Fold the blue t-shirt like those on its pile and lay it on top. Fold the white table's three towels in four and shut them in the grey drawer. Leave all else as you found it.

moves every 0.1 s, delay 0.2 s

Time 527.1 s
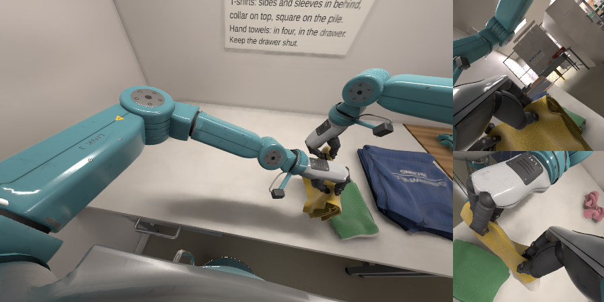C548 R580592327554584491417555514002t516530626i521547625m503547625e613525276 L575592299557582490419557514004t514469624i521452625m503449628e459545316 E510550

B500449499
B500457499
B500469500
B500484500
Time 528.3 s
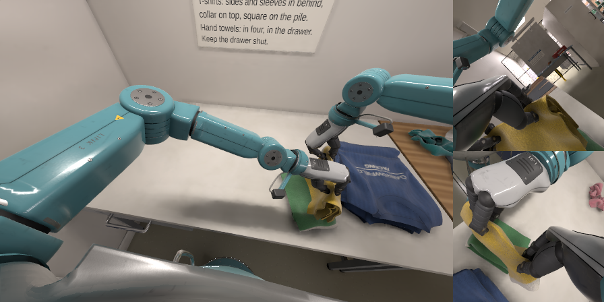C548 R579592327554584491417554514002t516530626i521547625m503547625e615525275 L575592299556582490419557514004t514469624i521452625m503449628e461544316 E510550

hold
hold
hold
hold
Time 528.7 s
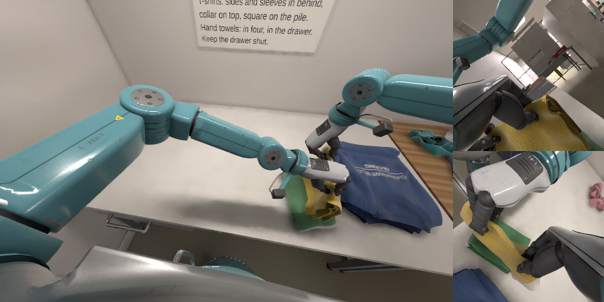C548 R579592327554584491417554514002t516530626i521547625m503547625e615525275 L575593299556582490419557514004t514469624i521452625m503449628e461544316 E510550

hold
hold
hold
hold
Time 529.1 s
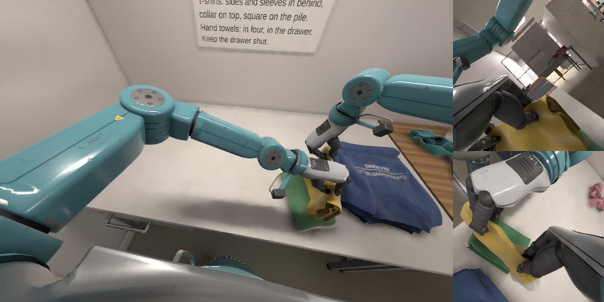C548 R579592327554584491417554514002t516530626i521547625m503547625e615525275 L575592299556582490419557514004t514469624i521452625m503449628e461545316 E510550

hold
hold
hold
hold
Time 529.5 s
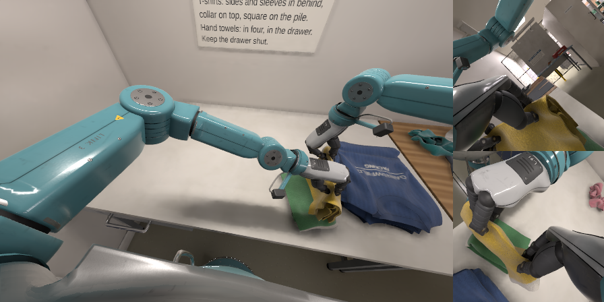C548 R579592327554584491417554514002t516530626i521547625m503547625e615525275 L575592299556582490419557514004t514469624i521452625m503449628e461544316 E510550

hold
hold
hold
hold
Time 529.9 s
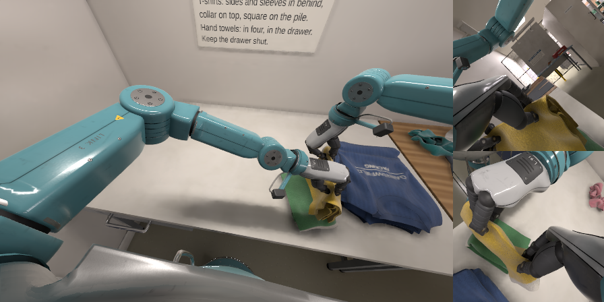C548 R579592327554584491417554514002t516530626i521547625m503547625e615525275 L575592299556582490419557514004t514469624i521452625m503449628e461544316 E510550

hold
hold
hold
hold
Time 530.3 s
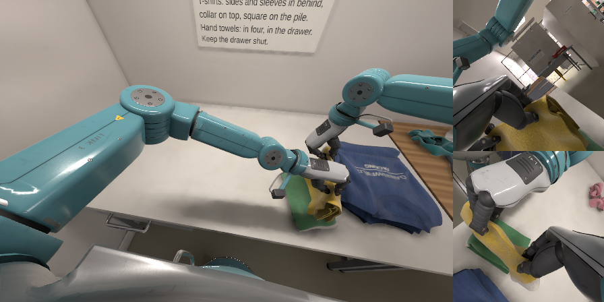C548 R579592327554584491417554514002t516530626i521547625m503547625e615525275 L575592299556582490419557514004t514469624i521452625m503449628e461544316 E510550

hold
hold
hold
hold
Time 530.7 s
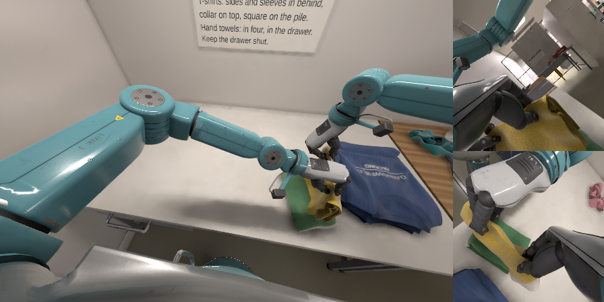C548 R579592327554584491417554514002t516530626i521547625m503547625e615525275 L575592299556582490419557514004t514469624i521452625m503449628e461544316 E510550

hold
hold
hold
hold
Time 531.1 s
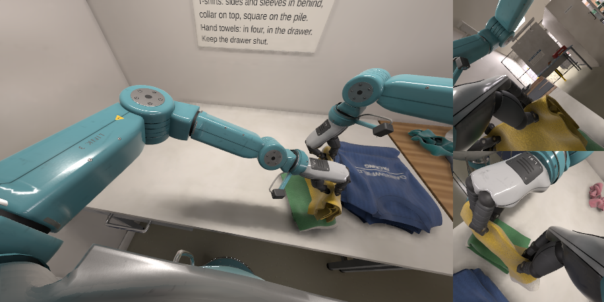C548 R579592327554584491417554514002t516530626i521547625m503547625e615525275 L575592299556582490419557514004t514469624i521452625m503449628e461544316 E510550

hold
hold
hold
hold
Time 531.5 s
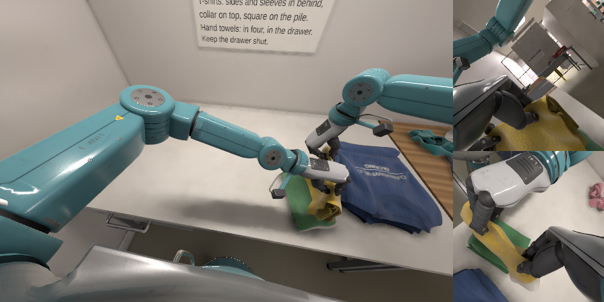C548 R579592327554584491417554514002t516530626i521547625m503547625e615525275 L575592299556582490419557514004t514469624i521452625m503449628e461544316 E510550

hold
R501501500 L501501500
R503502500 L503502499
R504504499 L504504499
R505505499 L505505499
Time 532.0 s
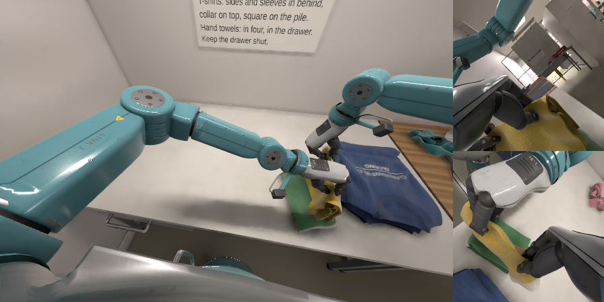C548 R580593327554584491417554514002t516530626i521547625m503547625e615525275 L575593299556582490419557514004t514469624i521452625m503449628e461545316 E510550

R506506499 L505505499
R507506499 L506505499
R506505498 L506505498
R506505499 L506505498
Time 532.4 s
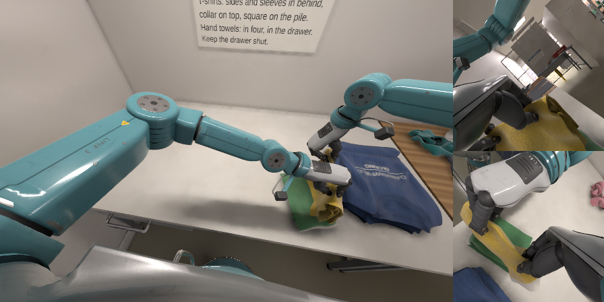C548 R581594327554584491417554514002t516530626i521547625m503547625e616526274 L577595298556582490419557514004t514469624i521452625m503449628e463547315 E510550

R505504499 L504504499
R503503499 L503503500
hold
hold
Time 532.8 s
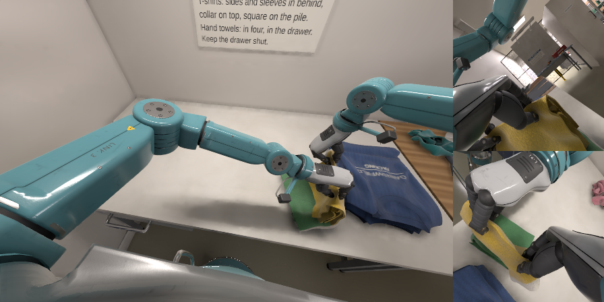C548 R584597326554584491417554514002t516530626i521547625m503547625e617528273 L579597298556582490419557514004t514469624i521452625m503449628e465550313 E510550

hold
hold
hold
hold
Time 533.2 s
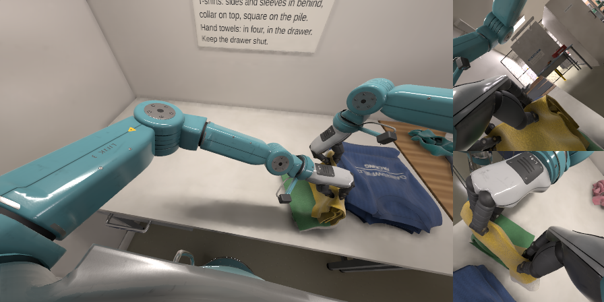C548 R584597326554584491417554514002t516530626i521547625m503547625e618528273 L580597298556582490419557514004t514469624i521452625m503449628e465551313 E510550

hold
R499503501 L499503500
R497506501500500499500 L497506500500499499500
R495509501 L494510501
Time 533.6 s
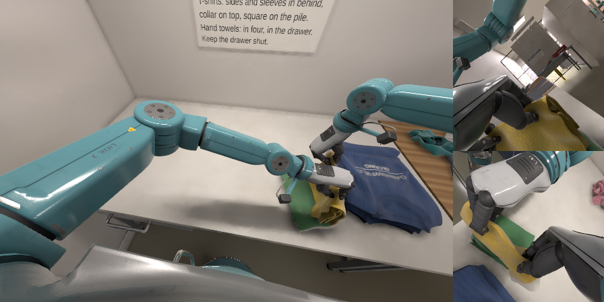C548 R584597326554584491417554514002t516530626i521547625m503547625e618528273 L579597298556582490419557514004t514469624i521452625m503449628e465551313 E510550

R493511501500500499500 L492511501500500499500
R491511502 L491511501
R490509502500500499500 L491510502500500499500
R490508502500500499500 L490507502
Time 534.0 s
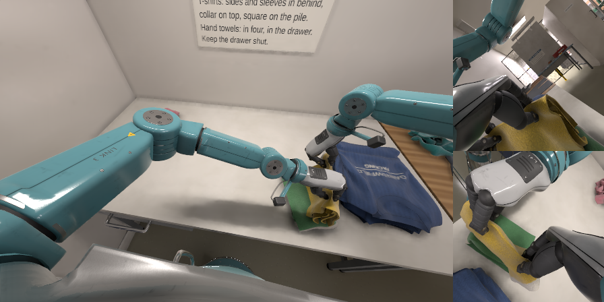C548 R582601327554583491418555514002t516530626i521547625m503547625e616529275 L577601298557581491420558513004t514469624i521452625m503449628e463555313 E510550

R489506502 L488506501500500499500
R488505502500500499500 L487505502
R486505503 L487505502499500499500
R486505503 L487505502
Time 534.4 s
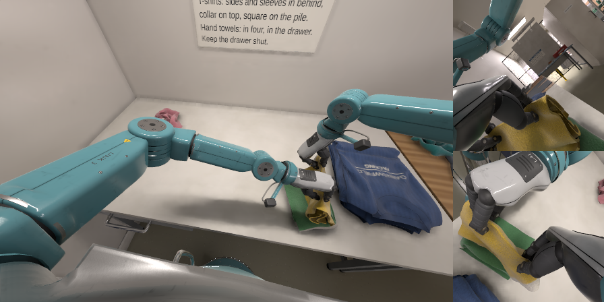C548 R578604327555583491418556514002t516530626i521547625m503547625e613531278 L573604299558581491420559513004t514469624i521452625m503449628e457561312 E510550

R486504502500500499500e489499510 L486504502500500499500
R487504502e489497509 L487504502
R487503503500499499500e489500509 L487504502500500499500
R487504503499499499500 L486504503499500499500
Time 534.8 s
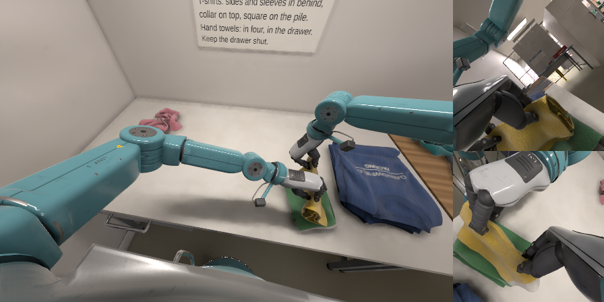C548 R572606328556582491419557514002t516530626i521547625m503547625e609531281 L567606300559580490421560513004t514469624i521452625m503449628e451565312 E510550

R487504503 L487504502499501498500
R489502502500500499500 L490503502
R493501502 L492502501
R496501501
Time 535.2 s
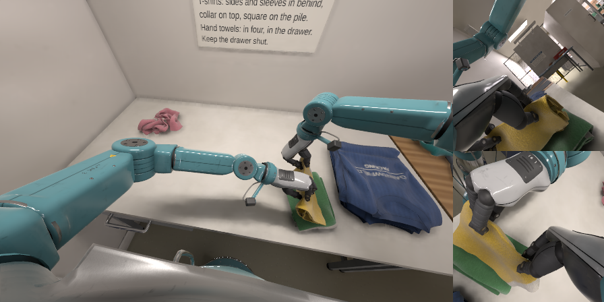C548 R566608330557581490420558513002t516530626i521547625m503547625e605532285 L561608301561579490422561513004t514469624i521452625m503449628e444572308 E510550

hold
L500500500
hold
hold
hold
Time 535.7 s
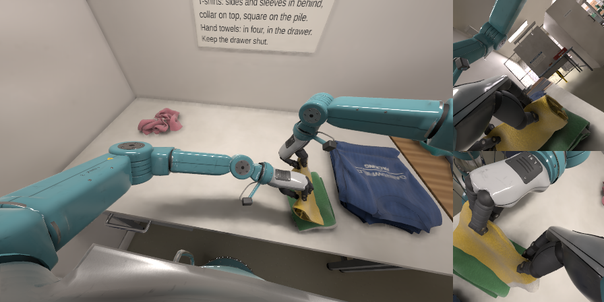C548 R565608330558581490420559513002t516530626i521547625m503547625e603532286 L560608301561579489422562513004t514469624i521452625m503449628e442574308 E510550

R497501501 L496501501
R493502502 L492502502
R487503503 L488503502
R484504503 L485505502e485503498
R483506503 L483506503e484504497
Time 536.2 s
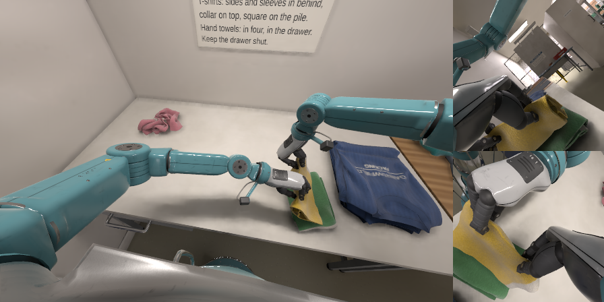C548 R563609330558581490420559513002t516530626i521547625m503547625e602533287 L558609302561579490422562513004t514469624i521452625m503449628e440575307 E510550

R483506504 L483506503e484507494
R483507504 L483507503e484509492
R483507503 L483507503e485509491
R484508503 L484508503e485509490
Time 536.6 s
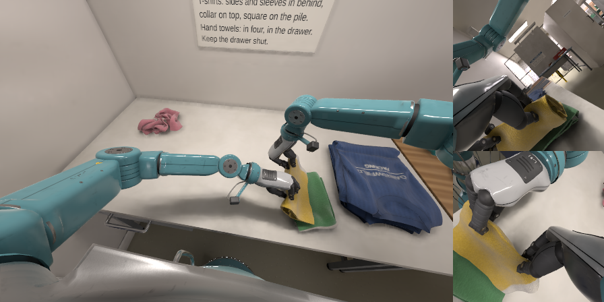C548 R555611332558581490420559513002t516530626i521547625m503547625e597534290 L551611303561579490422562513004t514469624i521452625m503449628e434577305 E510550

R484508503 L484509503e486509490
R484509503 L484509502e486509490
R484509503 L484509502e487509490
R485510503 L485510503e488508490
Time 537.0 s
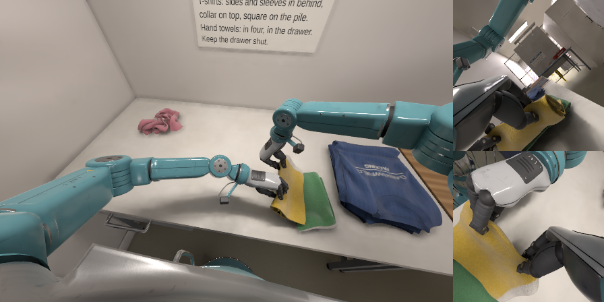C548 R548615333558581490420559513002t516530626i521547625m503547625e591537293 L544615304561579490422562513004t514469624i521452625m503449628e428580302 E510550

R485510503 L485510503e489507490
R485510502 L485510502e489507490
R485510502 L485510502
R485510503 L485510503
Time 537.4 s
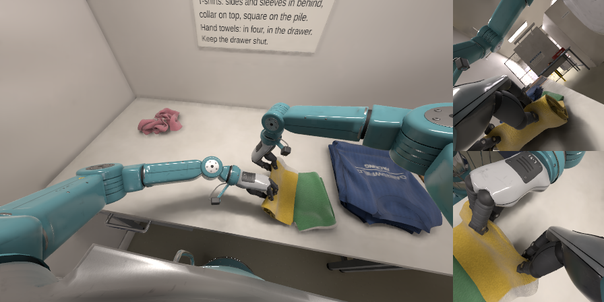C548 R542619334558581490420559513002t516530626i521547625m503547625e585540295 L537619306561579490422562513004t514469624i521452625m503449628e423584297 E510550

R485510503 L485510503
R485510503 L485510502
R485510503 L485510502
R485510503 L485510502500500501500
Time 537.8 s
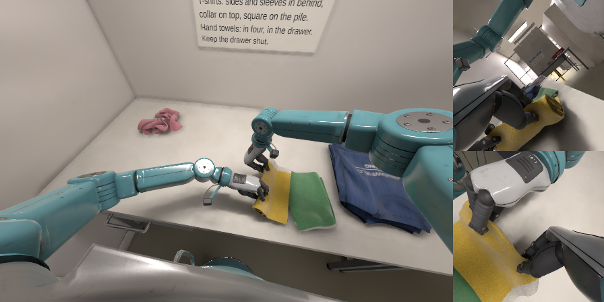C548 R536623335558581490420559513002t516530626i521547625m503547625e579543296 L531622306561579490422562513004t514469624i521452625m503449628e419586293 E510550

R485510503501500501500 L485511503
R485509503e484505502 L485510503
R486509502500500501500e484505501 L486510502
R488508502 L488508502
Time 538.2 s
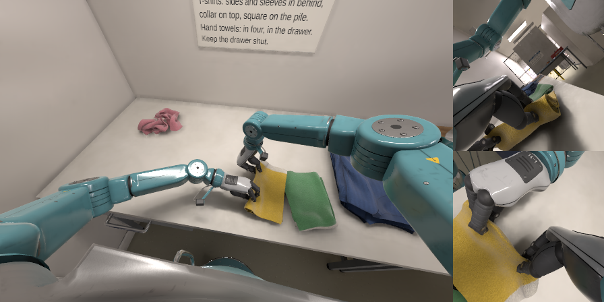C548 R529627336557581491420558514002t516530626i521547625m503547625e572547297 L524627308560579490422561513004t514469624i521452625m503449628e415588290 E510550

R491506502 L491506501500500501500
L495503501
hold
hold
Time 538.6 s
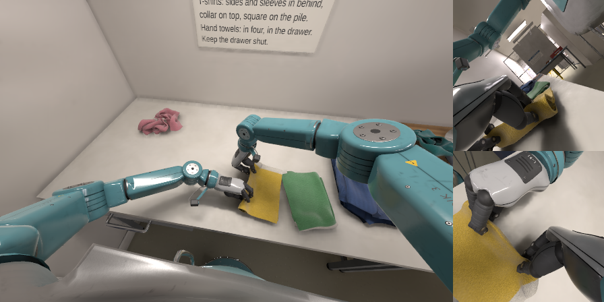C548 R524631337557582490419557513002t516530626i521547625m503547625e566550297 L520631308559580490421560513004t514469624i521452625m503449628e413589287 E510550

hold
R500500500
hold
R496501501 L497500500
R493501502 L493501501
R491501502e493507499 L491502502
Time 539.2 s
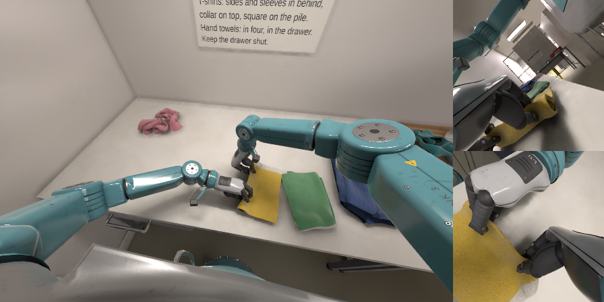C548 R524631337557582491419557514002t516530626i521547625m503547625e566550297 L519631308559580490421560513004t514469624i521452625m503449628e412588287 E510550

R492501501e494508499 L491502501
R495501501 L495501500
L498500500
hold
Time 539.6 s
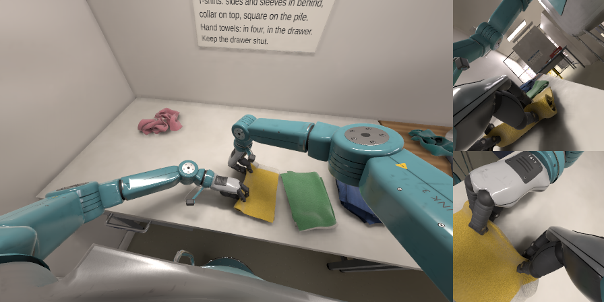C548 R521631337557582490419557514002t516530626i521547625m503547625e563552297 L516631309559580490421560513004t514469624i521452625m503449628e410588286 E510550

R500500500
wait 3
Rt504541482i497480489m502491495 Lt505465485i497521489m502514491
Rt501522492i499499499m501505499 Lt503482494i499503498m501499496
Rt500499498i500518501m500521502 Lt502503499i500482501m501483497
Rt499490499i500522501m501521501 Lt502510500i500478501m501479498
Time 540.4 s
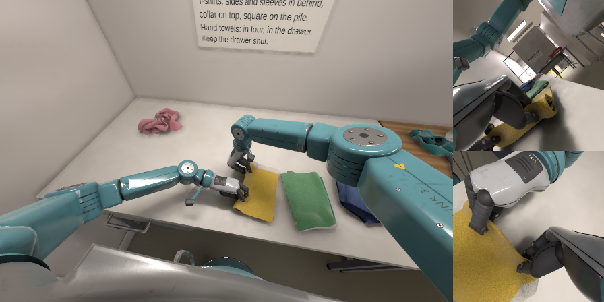C548 R521631337557582491419557514002t516530626i521548625m503547625e562552297 L516631309559580490421560513004t514469624i521452625m503449628e410588286 E510550

Rt499485499i500522499m502517499 Lt502513500i499478499m501481498
Ri500515499m501512499 Lt501512501i499484499m500489500
Rt500495500i500506499m501507500 Lt500505500i500494499m500497500
Rt501500500i500501500 Lt500500501i501500500
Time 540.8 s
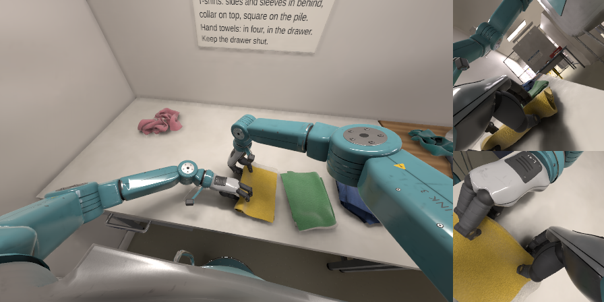C548 R521631338557582491419557514028t515524624i521568626m503567625e562552297 L516631309559580490421560513031t515476624i521432626m504429625e410588286 E510550

Ri500498500 Lt500498500
Lm500501500
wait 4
L500500501
hold
hold
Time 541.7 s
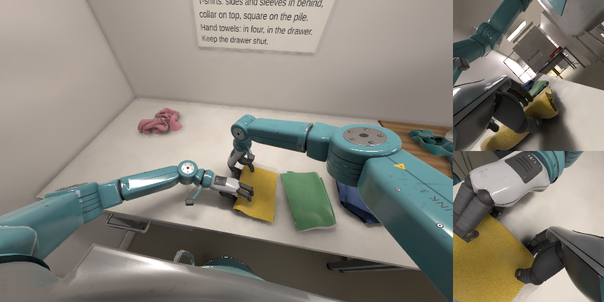C548 R521631338557582491419558514038t515520624i521573625m504574625e562552297 L516631309559580490421560513038t515480624i522427625m504427625e410588286 E510550

hold
R496499501 L496499501
R491498502e492504499 L491497502
R485495502e488506498 L486495502
R483493503500500501500e486506498 L483493502
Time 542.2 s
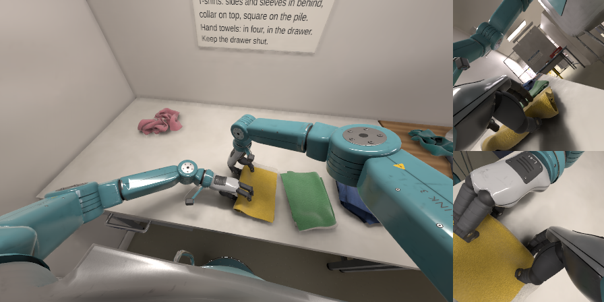C548 R520631338557582491419558514038t515520624i521573625m504574625e561552297 L515631309559580490421560513038t515480624i522427625m504427625e409588286 E510550

R483489503500500502500e488504498 L483489503501500502500
R484487502501500503500e493503499 L484487503501500503500
R486485502501500503500e497501499 L486485503500500504500
R488483502501500504500 L488483502500500504500
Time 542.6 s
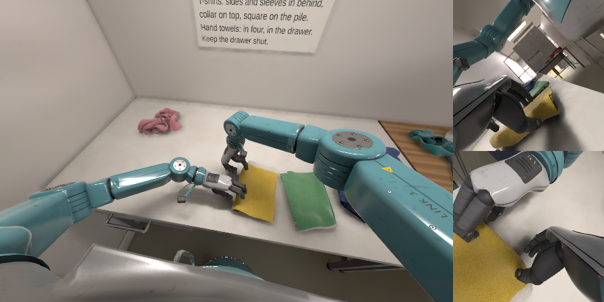C548 R513628339555583490418556513038t515520624i521573625m504574625e556554296 L509628310558581490421559514038t515479624i522427625m504427625e404585285 E510550

R491481502501500505500 L490481502501500505500e488479509
R493481502501500505500 L492481502501500505500e489478510
R494481502501500506500 L494480501501500506500
R495480501501500506500 L495480501501500506500
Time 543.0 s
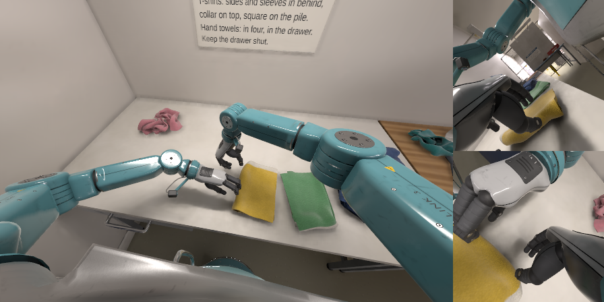C548 R508621340550586492415551514038t515520624i521573625m504574625e557553296 L503621311553584491417554514038t515479624i522427625m504427625e398577287 E510550

R497482501501500505500 L496483501501500505500
R498488500500500504500 L498488500500500503500
R499494500500500502500 L499493500500500502500
hold
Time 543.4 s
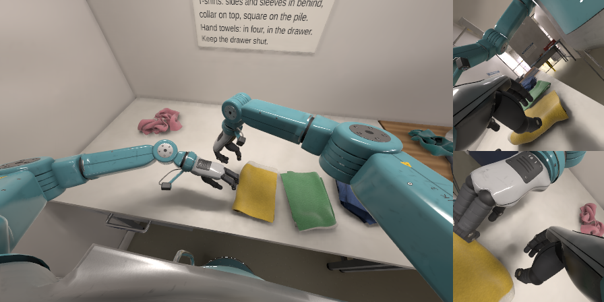C548 R506613340544590493412545515038t515520624i521573625m504574625e560551297 L501614312547588493413547514038t515479624i522427625m504427625e395569291 E510550

hold
hold
R504498499500503501500t500494500i500506500m500506500 L499499502500498501500t500506500i500494500m500494500
R509496498500507503500 L497497504500495501500t500512500i500488500m500488500
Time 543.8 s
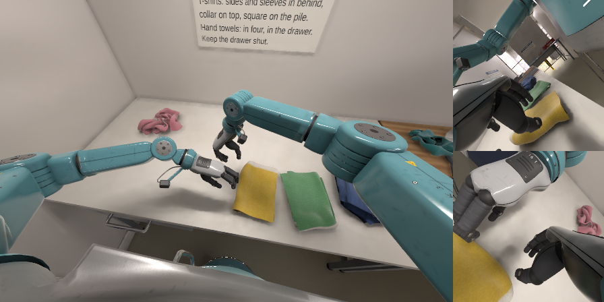C548 R505611340542591493411542515038t515520624i521573625m504574625e561550297 L500611312545589493412545514038t515479624i522427625m504427625e395567292 E510550

R515494497501511505500 L494495507499491502500t500516500i500485500m500485500
R518493496501513507500 L492495510499489504500t500512500
R520493496501514507500 L491494511499488505500
R521493496500514507500 L491494511500488504500
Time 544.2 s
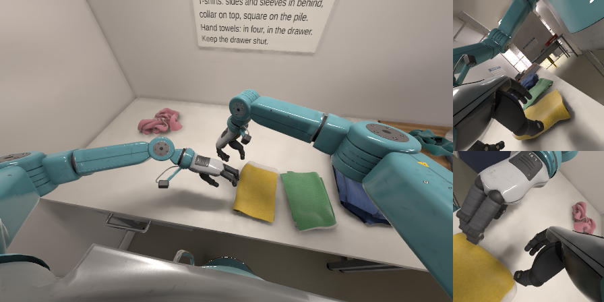C548 R508610339537592490411539523049t515515624i521579625m504579625e568550297 L499610313543590495410544508058t515489624i522417625m504416625e393565291 E510550

R521492495500515507500 L491494512500488504500
R521492495500515507500 L491494513499488504500
R521493495501514507500 L491495513499488504500
R521493495501514507500e531499486 L490495513499487504500
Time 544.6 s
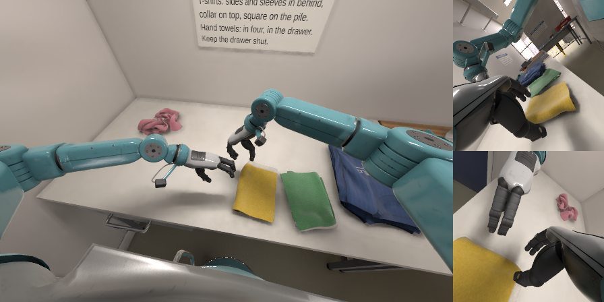C548 R517607337525596484414529542050t515514624i521579625m504580625e584551294 L495608319538593502408538491070t515496624i522411625m504411625e389559291 E510550

R521492495500515507500 L490495513499487504500
R521492495500515507500 L490495514499487504500
R522493495501514507500 L491497515499488504500
R522492495501514507500 L491496516500488504500
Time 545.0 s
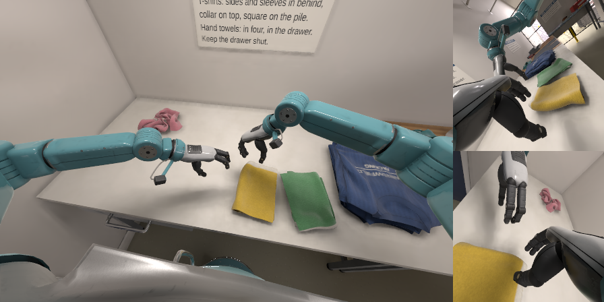C548 R525603335511598482423520560050t515514624i521579625m504580625e597552288 L490606324531595507409532474070t515496624i522411625m504411625e387557290 E510550

R522492495500514507500 L490497516500487504500
R521492495500514508500 L489497515500487504500
R521492494501513508500 L490497516499486503500
R522492494502513509500 L490497517498485502500e501499501
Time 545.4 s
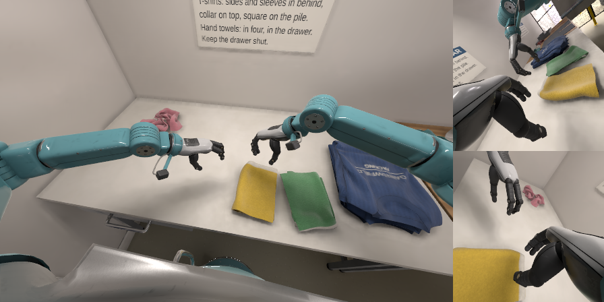C548 R533600333498598482434512574050t515514624i521579625m504580625e608552279 L486604330525596511413527459070t515496624i522411625m504411625e386557289 E510550

R522493494503512510500 L490498517498485502500e501499502
R522492494503512511500 L489498517499485502500
R522492494502511511500 L489498518499484501500
R522492494502511511500 L489497519499484501500
